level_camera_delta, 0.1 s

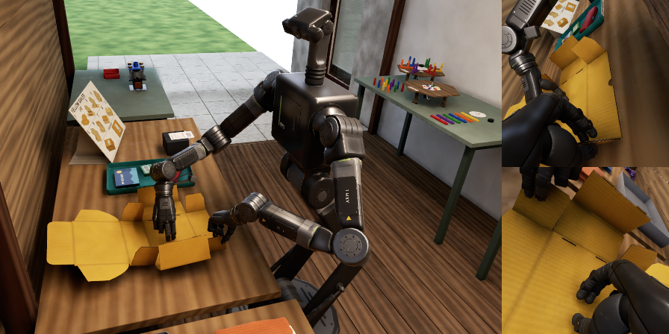R -238 911 1135, 0 100 0, 19 0 -98, 19, tips 15 30 124, 23 63 125, 6 65 125, -10 41 65, -21 39 58. L -57 869 1069, -19 98 -5, 68 9 -73, 4, tips 15 -35 125, 24 -54 126, 7 -55 126, -10 -40 66, -21 -39 60. Base. Camera 1728, 2 48 87, 100 -5 0

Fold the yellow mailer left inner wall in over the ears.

R502510502500500500503t500498500i500502500m500500500r500500500l500500500 L500500500500500500496t502488495i499504498m499505496r500500499l500499499
